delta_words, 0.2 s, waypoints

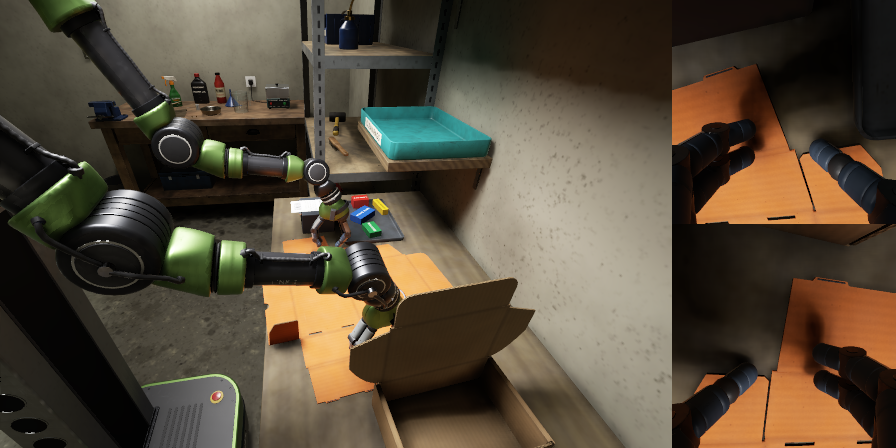R 88 577 401, -12 99 -9, -87 -14 -47, 42, tips 0 -29 146, 12 30 147, -12 30 147. L -13 578 781, -12 99 -7, 99 12 -12, 41, tips 0 28 145, 12 -30 147, -12 -30 147. Base. Camera 599, 1 55 84, 100 -1 0

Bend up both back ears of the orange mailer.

R left 2 up 11 away 5 tipaway 0 open 3t500497500i500500500m500500500 L right 1 up 11 near 6 cw 1 open 5t500505501i500500500m500500500 B500500500
